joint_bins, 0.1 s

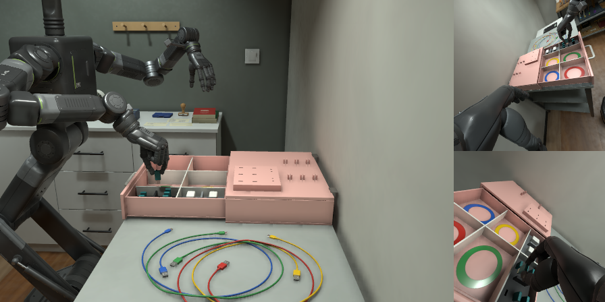R joints 41 79 -58 131 -144 59 -118, 393 -306 920, 6 0 -100, 100 2 6, 5, tips 16 32 124, 16 59 125, 6 45 63, -10 43 56, -22 42 51. L joints 60 49 -32 107 84 -89 -10, 457 213 1086, 0 0 -100, -57 82 0, 96, tips 15 12 123, 21 -106 124, 4 -106 125, -13 -107 122, -28 -104 102. Torso joints 328. Base. Camera 641 -1363 1324, -4 95 -31, 100 4 0

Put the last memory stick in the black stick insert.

122 132 125 130 118 122 135 0 128 128 128 128 128 128 128 128 128 128 128 128 128 128 128 128 128 128 128 128 128 128 255 128 128 128 128 128 128 128 128 128 128 128 128 128 128 128 128 128 128 128
